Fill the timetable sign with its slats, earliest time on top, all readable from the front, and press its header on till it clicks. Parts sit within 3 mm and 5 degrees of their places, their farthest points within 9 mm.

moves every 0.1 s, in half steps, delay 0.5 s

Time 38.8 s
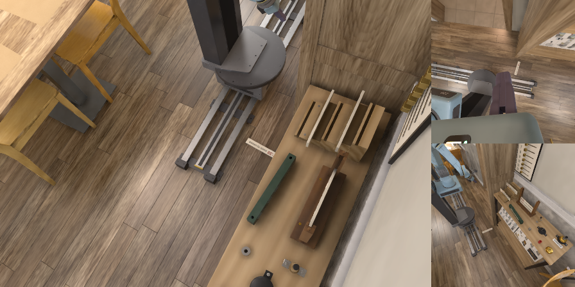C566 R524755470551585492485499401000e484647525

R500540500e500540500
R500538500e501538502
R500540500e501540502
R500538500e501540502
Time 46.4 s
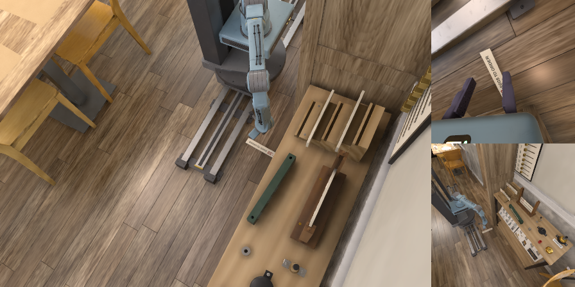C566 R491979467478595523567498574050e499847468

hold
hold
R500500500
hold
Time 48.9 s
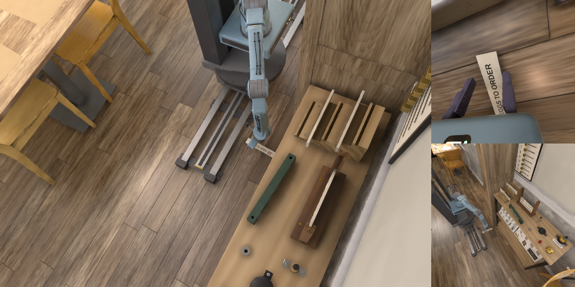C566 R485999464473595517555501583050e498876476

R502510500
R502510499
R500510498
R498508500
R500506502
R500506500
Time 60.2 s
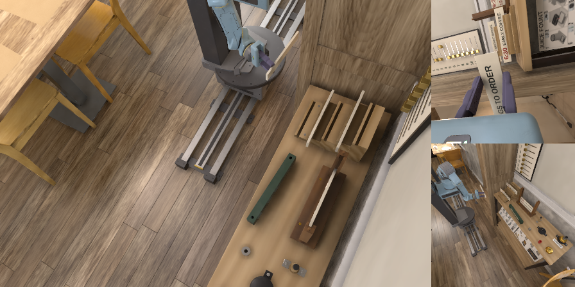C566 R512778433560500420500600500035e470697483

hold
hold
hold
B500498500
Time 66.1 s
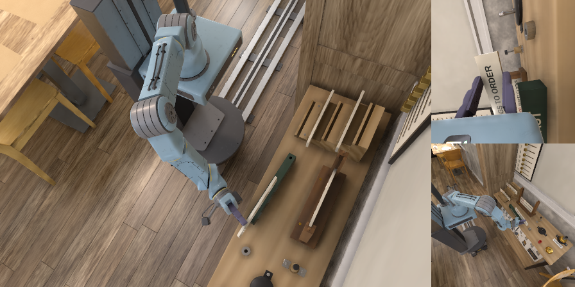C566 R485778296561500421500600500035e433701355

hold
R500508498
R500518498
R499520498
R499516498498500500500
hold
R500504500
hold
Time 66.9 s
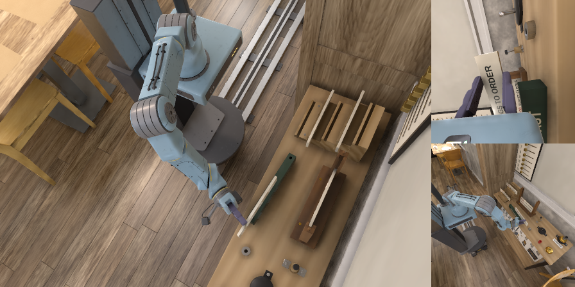C566 R485778296561500421500600500035e433701355

hold
hold
R500502500
R500506500
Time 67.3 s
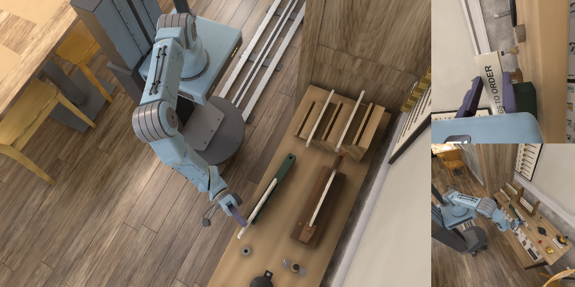C566 R485782296561499421500600499035e433705354

R500508500
R500506500
R500504500
R500500500
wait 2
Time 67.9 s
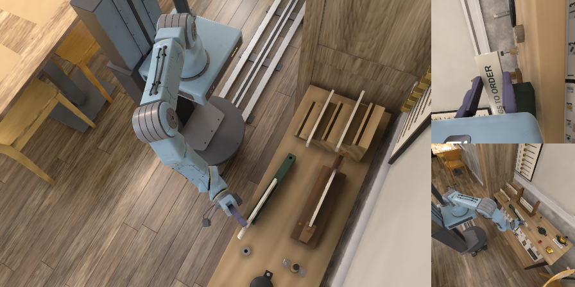C566 R485782296561499421500600499035e433705353

hold
hold
hold
R500500500500500500512
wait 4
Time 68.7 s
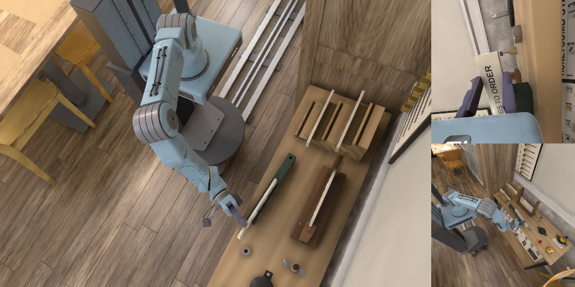C566 R485783296561499421501600499035e433706353

R500504500
R500506500
hold
hold
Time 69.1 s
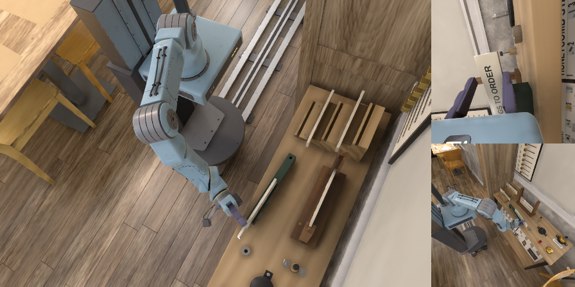C566 R485783296561499421501600499047e433706353

hold
R500502502
R497502505
R489502514
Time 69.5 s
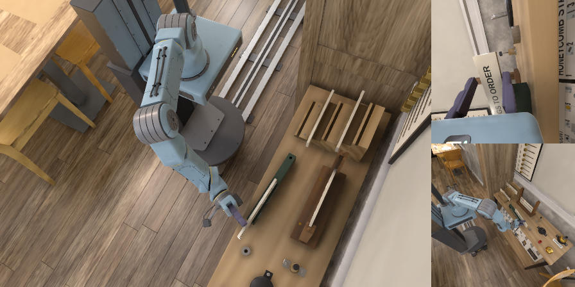C566 R485784296561499421501600499047e433706353

R480500524
R472498532507500497500
R468494532514498493500
R472490516528496486500
R476486498542496479500
R480482489546496478500
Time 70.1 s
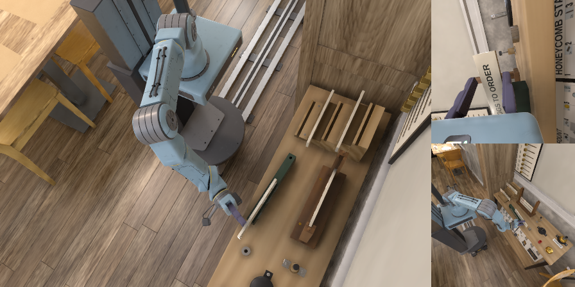C566 R484784298561499421501600499047e432707353

R480482489548498478500
R480484489550502479500
R481484492552504481500
R481484492551506483500
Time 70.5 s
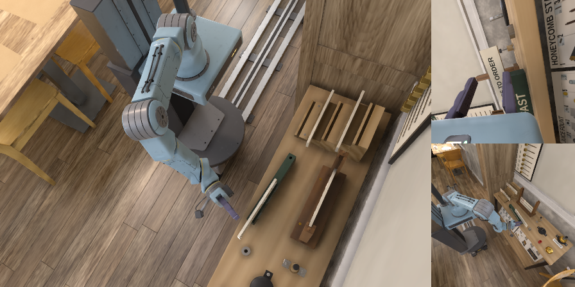C566 R477783303562505422506599511047e426702355

R484482490551508485496
R486484491550512487500
R487484493550516489491
R487484495549520491500
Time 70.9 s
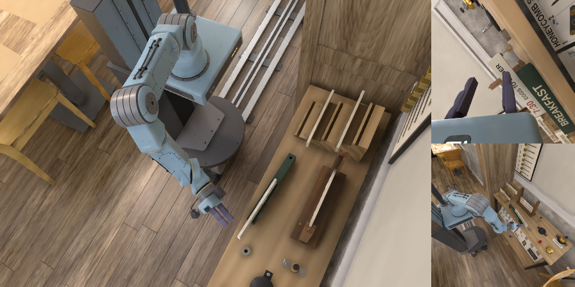C566 R473779301565522427522586546047e422691360

R491484496549522493487
R495484497546526494500
R497486497544530498492
R500488498543532500500
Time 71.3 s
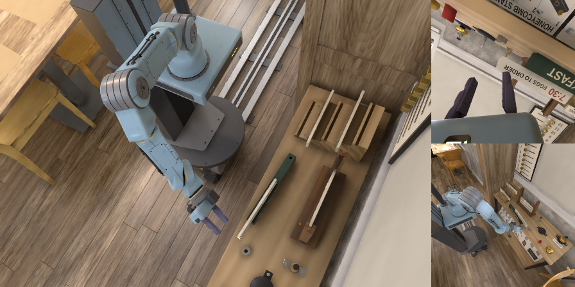C566 R469776299564541435535559572047e420681365

R500488498541536499495
R502488499537540500500
R508488502534542502496
R514488503530544503500
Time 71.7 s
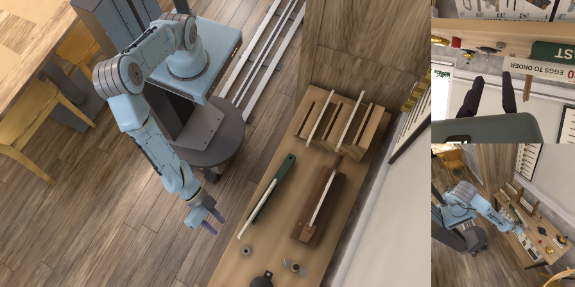C566 R467772298557560443552528581034e418675370

R514490503526546504500
R518490504523548505500
R518492504519550506500
R519490505515552506500
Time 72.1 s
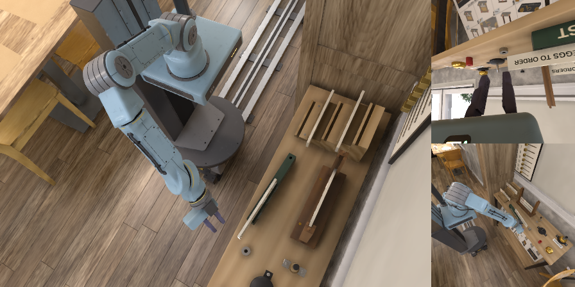C566 R467769297542576450573505569024e413674372

R523490505513552507500
R521490505509552506500
R523490505505552505500
R525492508501554506500
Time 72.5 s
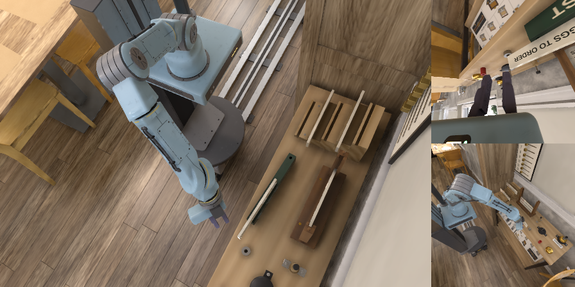C566 R470767298524586456592495539020e425669373

R525492508499552506500
R525492506497550505500e561508510
R521494505495546505500
R518496504495536503500
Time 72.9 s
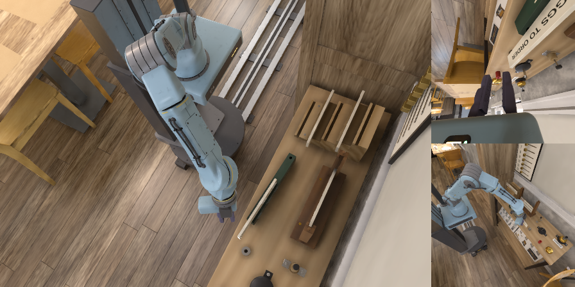C566 R475765299502591459600497500020e443666376

R513496505496526501500
R503498503498514501500
hold
hold
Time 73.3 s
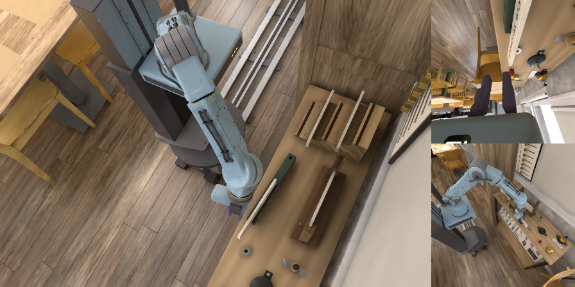C566 R480763301483590461592501461020e459667379

hold
hold
hold
hold
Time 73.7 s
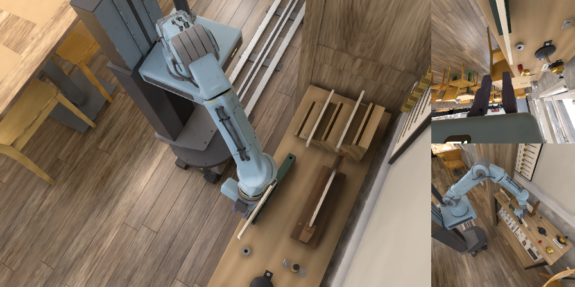C566 R483762302473589463582501443020e466668380

R510508494
R519518488498500500500
R524534483
R523546483
R513554489
R503552497
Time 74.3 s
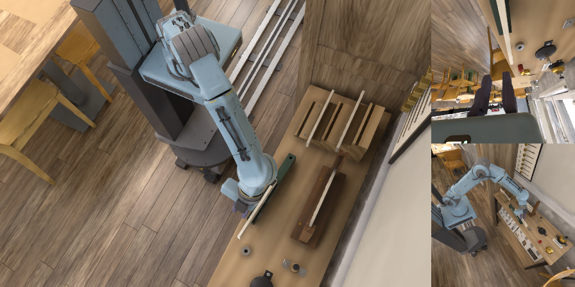C566 R483762301473589463582501443020e466668380

R497540503
R497526505
R497512503
hold
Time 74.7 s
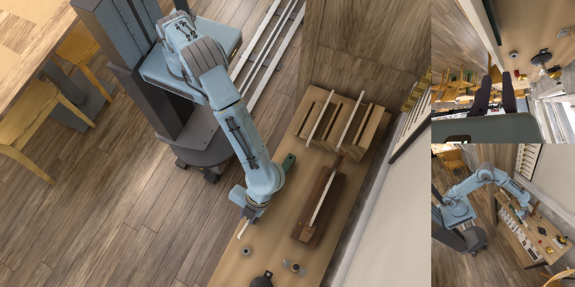C566 R488770298473589462582500443020e470675376

hold
R500500500500500500480
R498500500
hold
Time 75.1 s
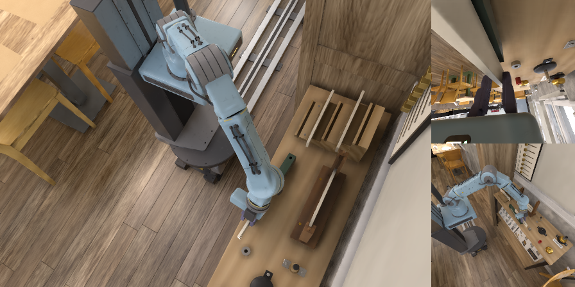C566 R488778299473589462582500443020e472680374

hold
hold
hold
hold
hold
